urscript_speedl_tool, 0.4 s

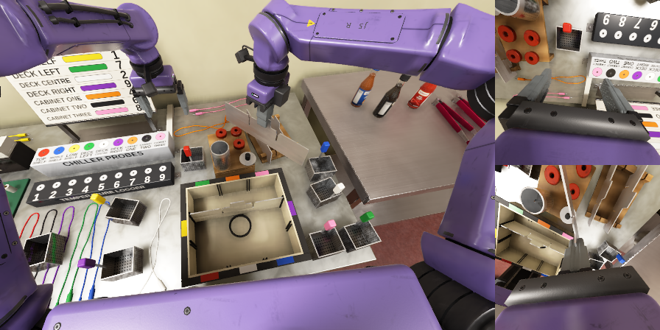R 43 375 379, -2 100 0, 62 1 79, 2. L -233 405 450, 0 100 0, -100 0 -10, 94. Base. Head -6 57. Camera 621, 0 84 54, 100 0 0

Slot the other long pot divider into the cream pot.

speedl(in_tool([-0.080, -0.201, 0.002, 0.03, 0.02, -0.73]), a=5) # right
rq_move(255) # right
speedl(in_tool([0.000, 0.000, 0.000, 0.00, 0.00, 0.00]), a=5) # left
rq_move(0) # left
set_base([0.000, 0.000, 0.000])
set_head([0.00, 0.00])
